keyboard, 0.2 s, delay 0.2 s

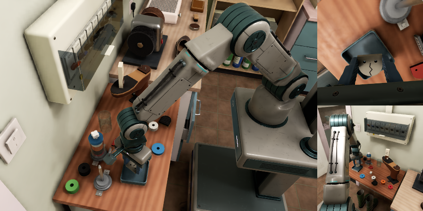R -33 734 414, 0 100 1, -80 0 60, 44. Camera 790, 5 73 69, 100 -7 0

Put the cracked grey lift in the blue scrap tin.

> d2 f4 e4 x10
